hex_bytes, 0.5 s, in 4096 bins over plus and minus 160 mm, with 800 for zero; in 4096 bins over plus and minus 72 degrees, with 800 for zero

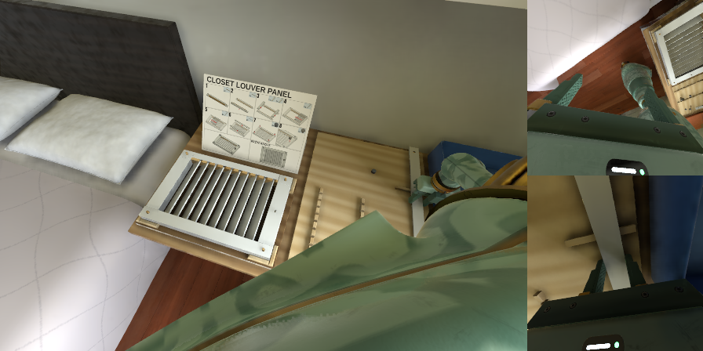R 547 703 364, 1 100 5, 96 0 -28, 35. L -537 147 59, 0 100 0, 88 0 47, 110. Base. Head -28 56. Camera 1515, 0 83 56, 100 0 0

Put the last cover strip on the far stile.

8057FE7598007FF7FAFF6800800800800800800000800800800800800
